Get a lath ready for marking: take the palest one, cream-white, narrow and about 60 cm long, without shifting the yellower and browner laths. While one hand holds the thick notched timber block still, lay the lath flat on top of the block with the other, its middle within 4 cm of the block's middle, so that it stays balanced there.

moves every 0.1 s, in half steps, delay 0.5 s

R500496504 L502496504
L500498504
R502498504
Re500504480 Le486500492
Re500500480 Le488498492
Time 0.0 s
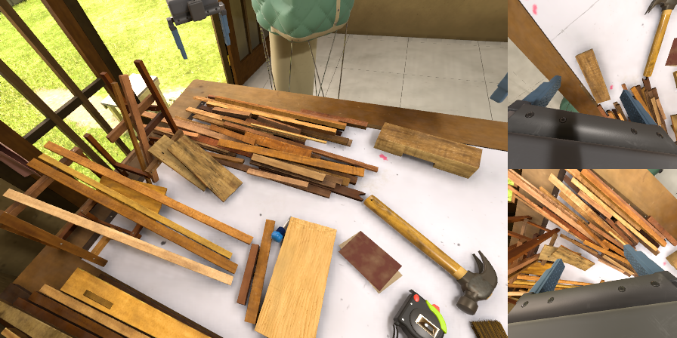C552 R458577409500600500592500538110e376508505 L624591355500600500408500462110e682561465

R500496502e500496480 Le488496492
Re500496478 Le488496492
Re498492478 Le488494492
Re498490476 Le488492492
Re498490476 L502498502e488492492
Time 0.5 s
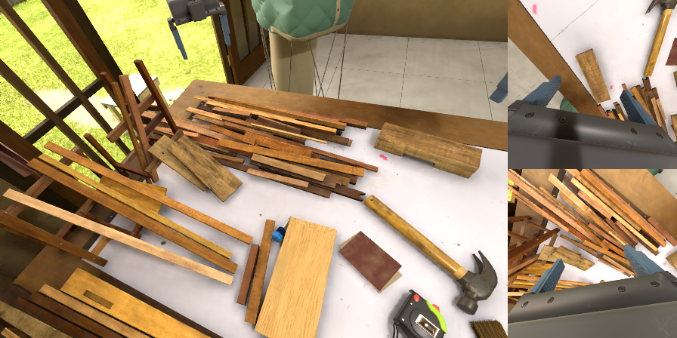C552 R458577409500600500592500538110e376508505 L624591355500600500408500462110e682561465

R500498504e498488476 Le490490494
Re498486476 Le490488494
Re499482474 Le490486494
Re499482474 L500498504e488486494
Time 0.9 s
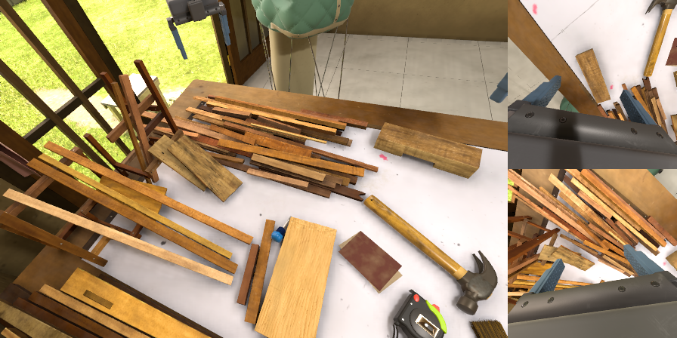C552 R458577409500600500592500538110e376505504 L624591355500600500408500462110e683560466

Re497482472 Le488486494
Re497482470 Le488484494
Re497482470 Le488482494
Re497482470 Le488482494
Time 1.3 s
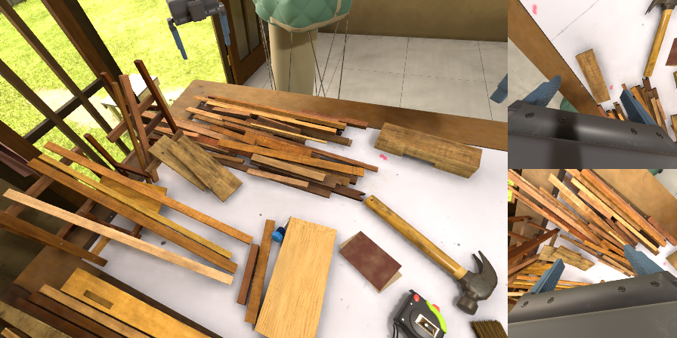C552 R458577409500600500593500538110e375500503 L624591355500600500408500462110e683557466

Re497482470 Le488482494
Re497482470 Le486482494
Re497482468 Le486482494
Re497484468 Le486480494
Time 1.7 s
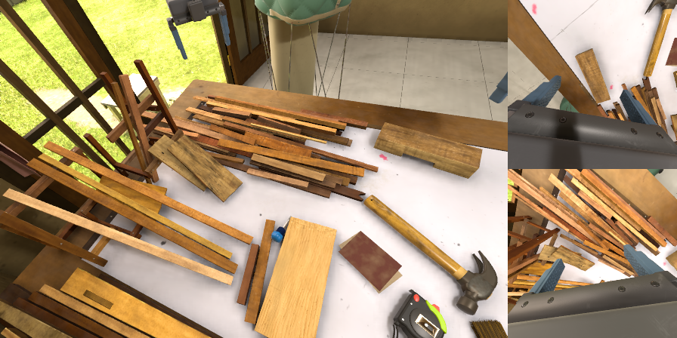C552 R458577409500600500592500538110e375494501 L624591355500600500407500462110e683553466

Re497486468 Le486480494
Re497488468 Le484480494
Re497488468 Le484480494
Re497488468 Le484480492
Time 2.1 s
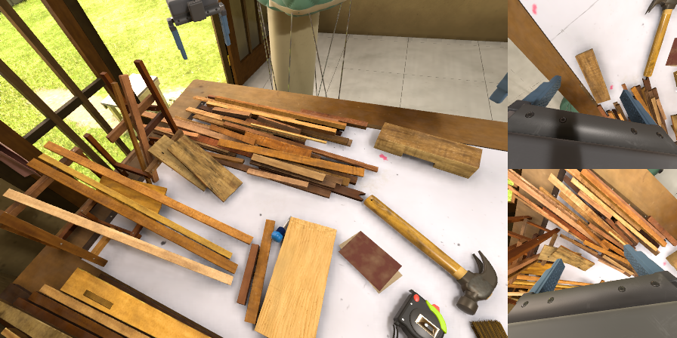C552 R458577409500600500592500538110e375487499 L624591355500600500408500462110e684548467

Re497492470 Le482482492
Re497494470 Le482482492
Re497496470 Le482482492
Re497498470 Le482482492
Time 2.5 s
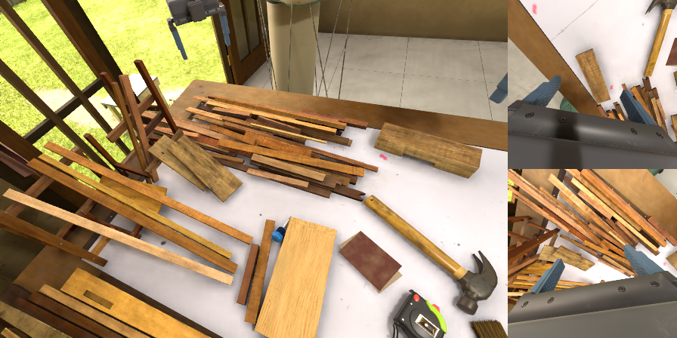C552 R458577409500600500592500538110e375480496 L624591355500600500408500462110e684544468

Re495500472 Le480482492
Re495500472 Le480480492
Re497500472 Le480480492
Re497502472 Le480484492
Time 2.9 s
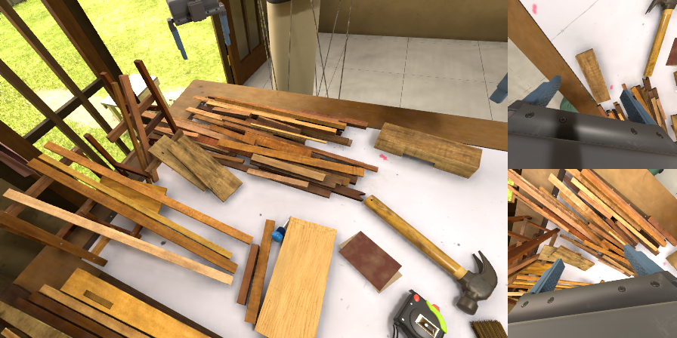C552 R458577409500600500592500538110e374474492 L624591355500600500408500462110e683539468

Re497504474 Le478484492
Re496506476 Le478484492
Re498508478 L502494502e478486490
Re498512480 Le480488490
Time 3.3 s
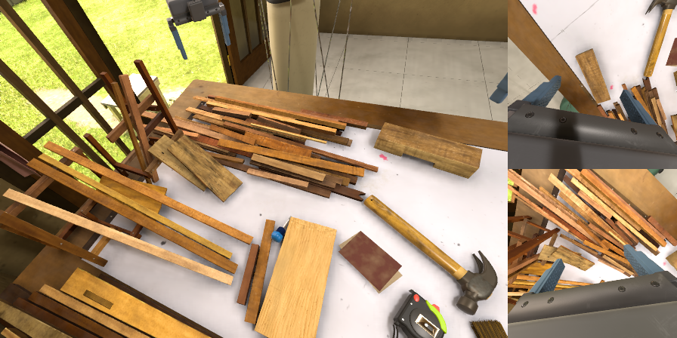C552 R458577409500600500592500538110e374470489 L624591355500600500408500462110e683534469

R502494502e498514482 Le480492490
R502492502e498514484 Le480492490
Re498516484 L500496504e480496490
Re498520486 Le480498490
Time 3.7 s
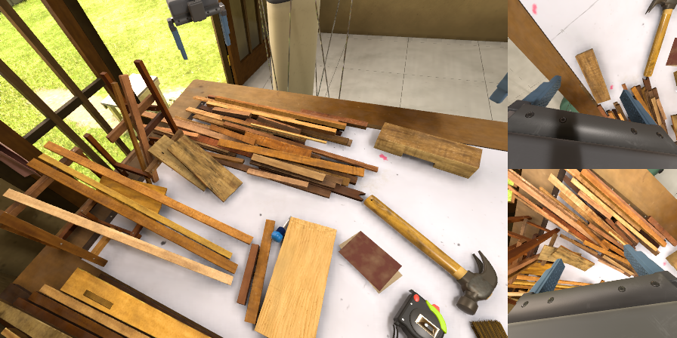C552 R458577409500600500592500538110e374466486 L624591355500600500407500462110e682530469

hold
Re498522488 Le480500490
hold
hold
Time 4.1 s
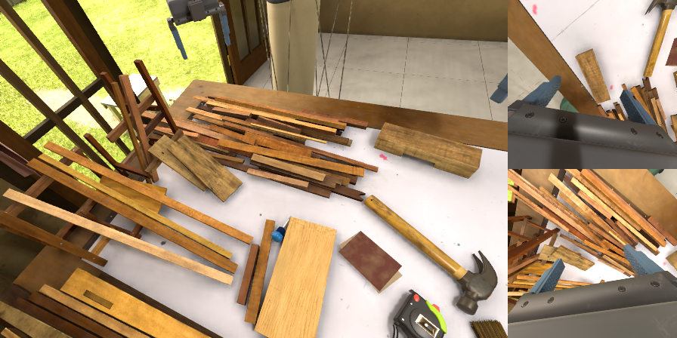C552 R458577409500600500592500538110e374464485 L624591355500600500408500462110e681527469

hold
hold
hold
R496500490500496502460 L502498504500498500500
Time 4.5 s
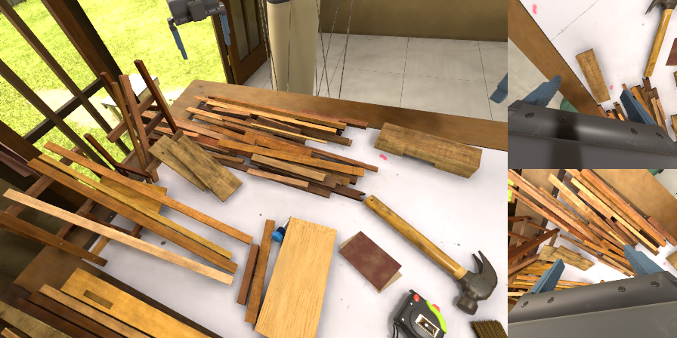C552 R458577409500600500592500538110e374463484 L624591355500600500408500462110e681527469

R491506472500492504460 L504502504502496502500
R483516446502486506460 L508510502504494504500
R476524422502480508460 L510516500506492506500
R472530407504474510463 L512524498508488508500
R470532401504472512500 L514528500510484508500
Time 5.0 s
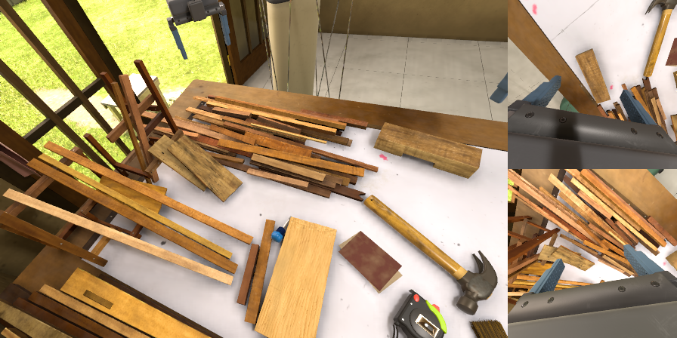C552 R458577409500600500592500538110e374463484 L624591355500600500408500462110e681526469

R470530401502474512500 L516532502510482508500
R470530399502472512500 L518532502510482510500
R470530399502472512500 L518532502510482510500
R470530397502472514500 L518534502512480510500
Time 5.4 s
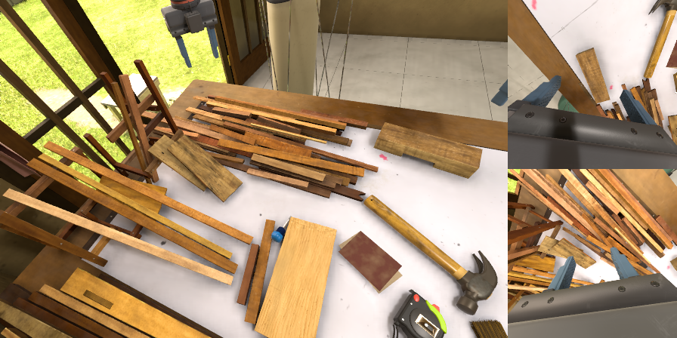C552 R455580398496600501588503547057e373475479 L625593355498600503409499458110e680528469

R470530397502472514500 L516538502512480510500
R470532397502472514500 L516538500512482510500
R470532397502472512500 L514538500510482510500
R470532397502472512500 L512538502510482510500
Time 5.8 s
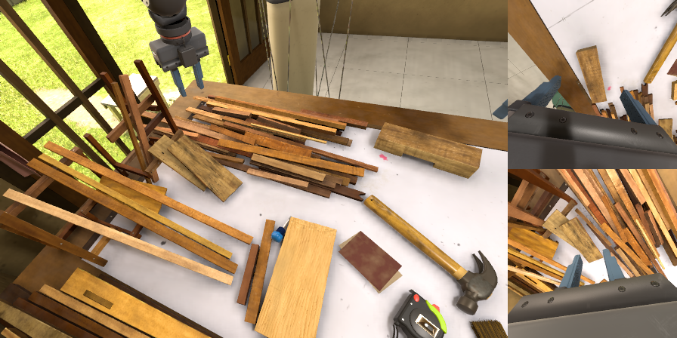C552 R449587377489599503578507563039e376503471 L628600354491599510415497448110e677532469

R468532399500474512500 L512542504512482510500
R466534401500476512500 L514540502512482510500
R462536403500478510500 L510544504510482510500
R462538401500478510500 L508548506510482510500
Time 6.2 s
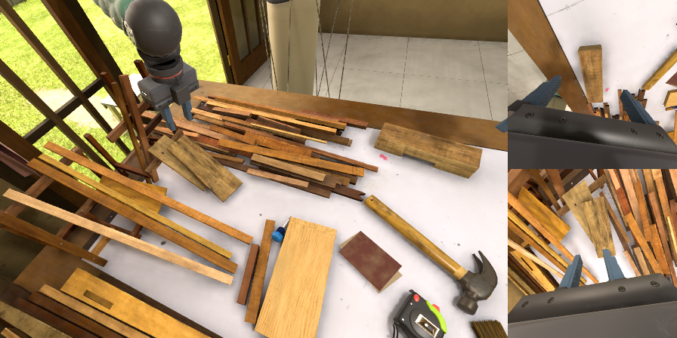C552 R442595355480598503563510577039e386527462 L631608354482597517423497436110e673536468

R460540403500478510500 L506548510510482508500
R462540407500480510500 L502542510508486508500
R462538419500484508500 L500536512506488506500
R467534429498486508500 L496530514506492504500
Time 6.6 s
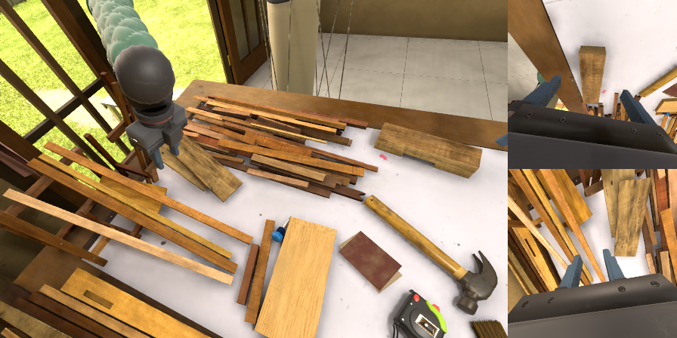C552 R436603334473596502547512587039e399539450 L634617353473594522432497427110e667540466

R475522450498490506500 L498518514504494502500
R483512468498492504500 L496508512
R492500486
hold
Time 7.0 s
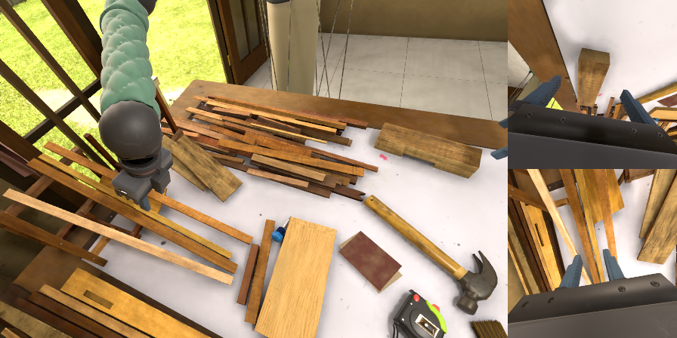C552 R428612313467595500534512593039e415545438 L635628353464590525442499419110e659545464

hold
R498496504
R498498502 L500496510
R496508500 L496504512
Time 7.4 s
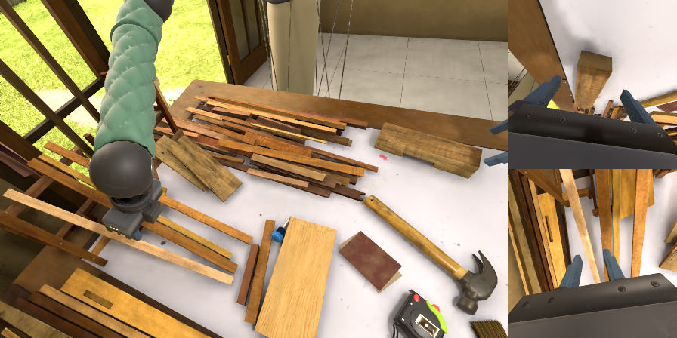C552 R422619302465594498526512596039e426546429 L635634354461588526445500416110e655547463

R490520498 L492516516
R480540496 L484532520
R472556497 L478546524
R472562499498500502500 L475550526
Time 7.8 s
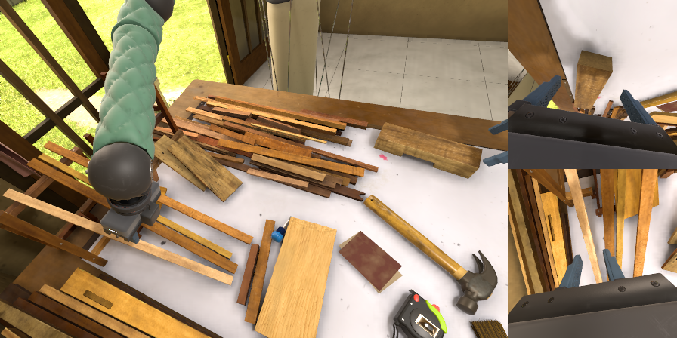C552 R422619301464593497525513596039e427546429 L635634354461588526445500416110e654547463

R476554500 L475544526
R480542504 L480534524
R486532506 L484526524
R492520508 L490512518
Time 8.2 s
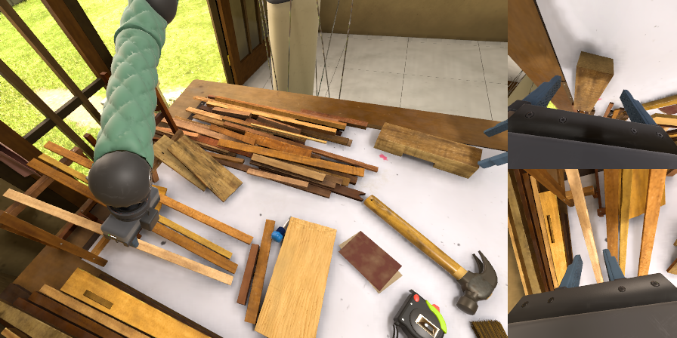C552 R419624300464593497525513596039e430547427 L633638355461588526445500416110e653548463

R496510508 L494504514
L496498512
R500498508
hold
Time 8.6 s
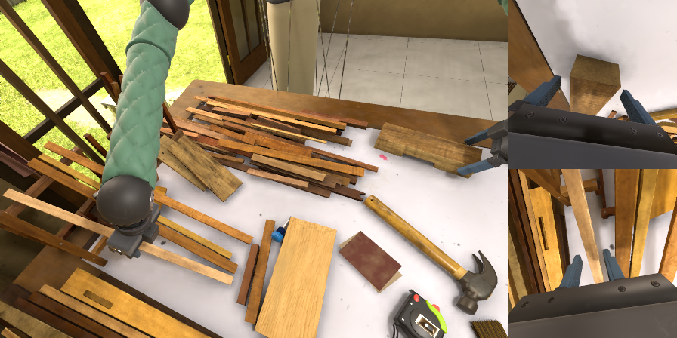C552 R414636298464593497525513596039e437550425 L628649358461588526445501416110e649553464

R502494508500502498461 L498492514500500500460
L498492514500500502460
R502492508498500500500 L498492512498500502460
L498490512498500500460
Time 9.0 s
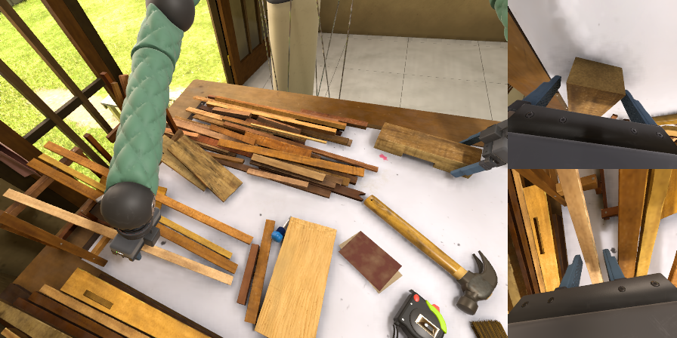C552 R412640299463593497525513596039e440551423 L627652359461588526445500416110e647555464

R500492510 L500490514500500498478
L500490514500500500500
R502490508
R506480506
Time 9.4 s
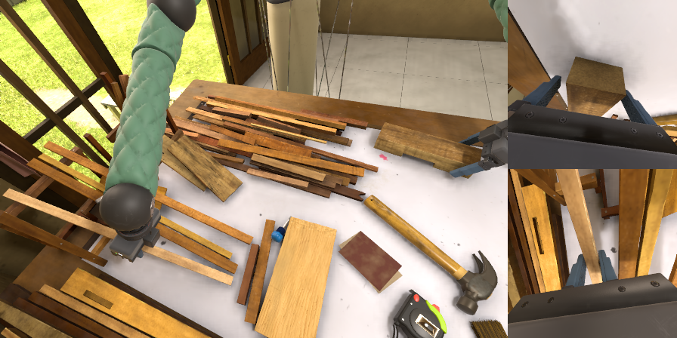C552 R413641298464593497526513596021e442550423 L627652359461588526445500416109e646555464

R512464504
R516448502
R522432498e523474474 L498490512
R526416495
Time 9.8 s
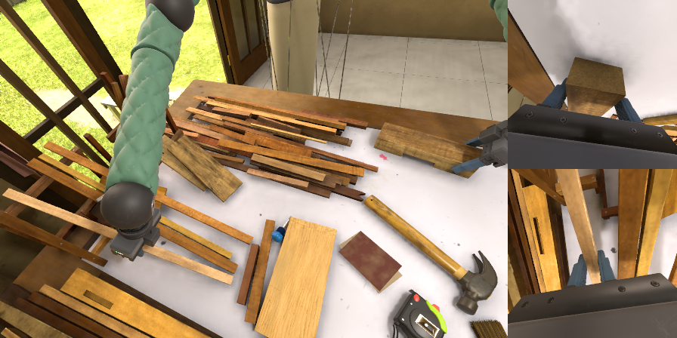C552 R412641299464593496525514596021e440551424 L627652359460588526445500416075e647555464

R526420495
R520438498
R514464500
hold
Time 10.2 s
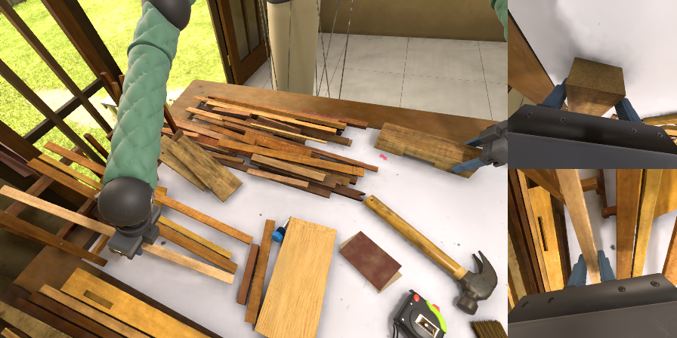C552 R414635298464593496525514596021e437550425 L627652359460588526445500416075e648555465

hold
hold
R516494514500498498500
R536492521500494496500
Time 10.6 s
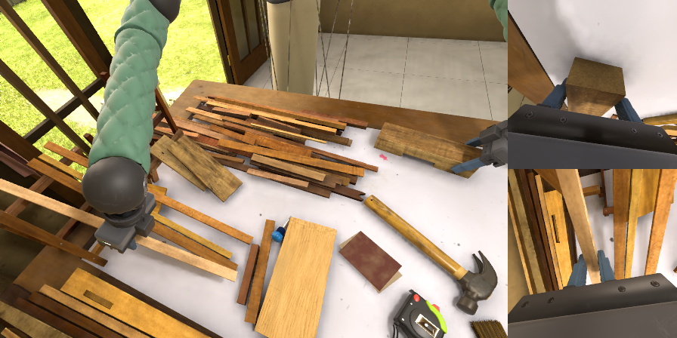C552 R419621296464593496525514596021e432545425 L627652359460588526445500416075e647555464

R565492531498490494500
R587492540498488492500
R605492548500484488500
R609492550500482488500e496518512
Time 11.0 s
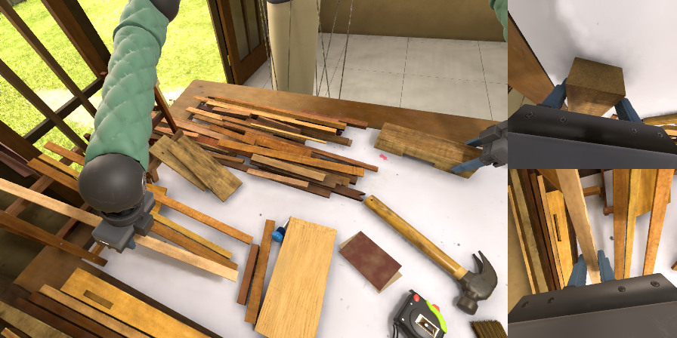C552 R420619296464593496526514596021e432544425 L627652359461588526445500416075e647555464

R613494552500482488500e500516508
R613494552502480488500
R613494552502478488500
R613494550502476490500 L500490514
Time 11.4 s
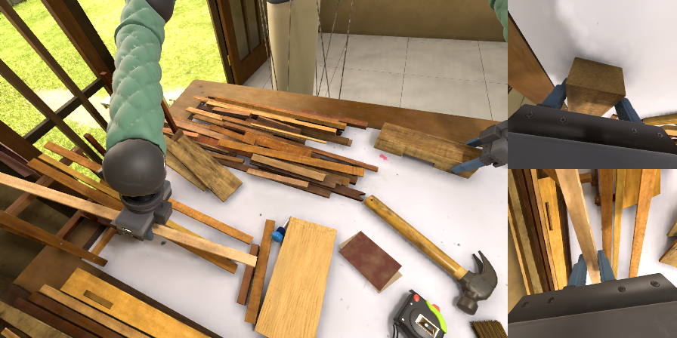C552 R432619301467594493520514597021e426547430 L627652359460588526445500416075e647555464

R615496552502474490500
R613496552502474490500
R611496552502472490500
R611496552502470492500 L498490512
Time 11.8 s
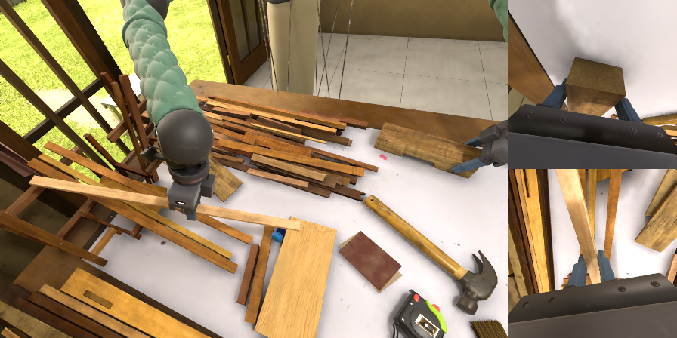C552 R454618311476597489508513599021e420549436 L627652359460588526445500416075e647555464

R615496552502468492500
R611496552502468494500
R611498552502466494500
R613498554502462494500
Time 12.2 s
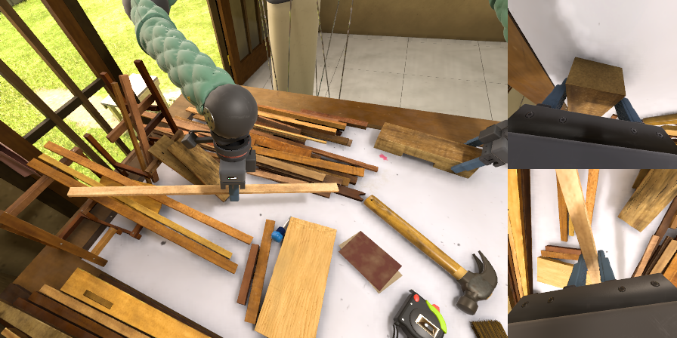C552 R477618322485598487491512599021e419552438 L627652359460588526445500416075e647555465

R611498552502462494500
R611498552502462496500
R613500554504462496500
R609500552504462496500
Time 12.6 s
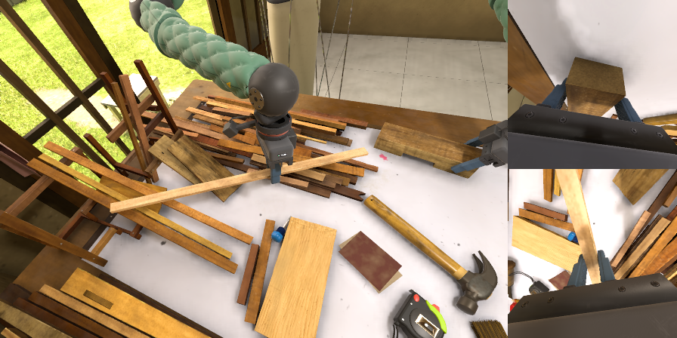C552 R499618332494599486470512595021e422556438 L627652359460588526445500416075e646555464

R607504552502464496500
R611502554502466496500
R611502554502470496500
R611504554502472496500
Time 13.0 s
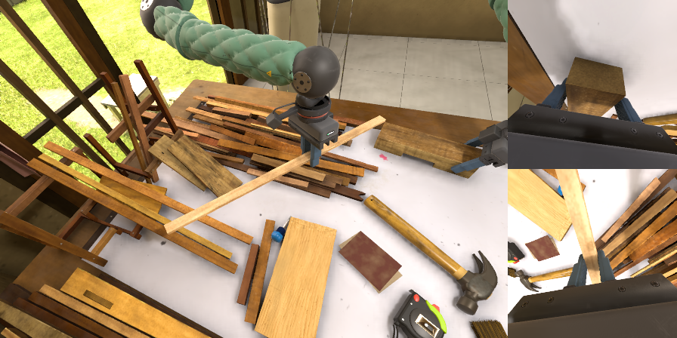C552 R523619342501599486446512583021e428560436 L627652359461588526445500416075e646555464

R611508554500474496500
R607508552500478498500
R609508552502482498500
R611508552502484498500
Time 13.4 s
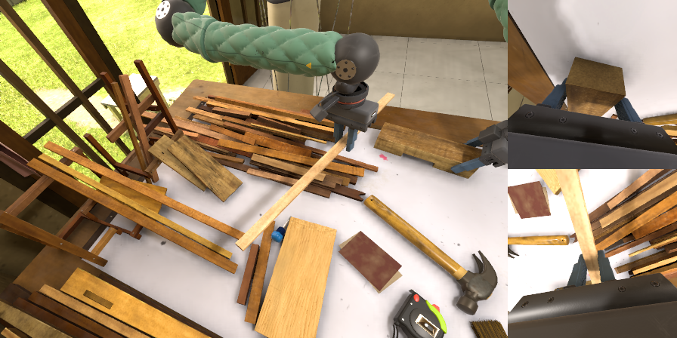C552 R545620353507599490427512567021e438565433 L627652359461588526445500416075e646555464

R607512550500490498500
R609514554498492500500
R607516554
R605516552500498500500
